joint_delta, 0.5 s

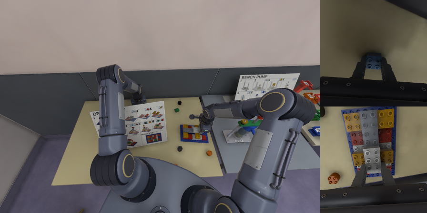R joints -7 59 3 96 -42 35 -61, 477 -100 70, 0 -1 -100, 96 28 0, 31. L joints 20 61 -8 76 -20 37 30, 524 381 20, 0 0 -100, 63 -78 0, 31. Torso joints 583. Base. Camera 42 27 827, 55 21 -81, 35 -94 0

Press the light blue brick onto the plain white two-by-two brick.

R500500499501499499501510 L500499500503500498500491 B500500500
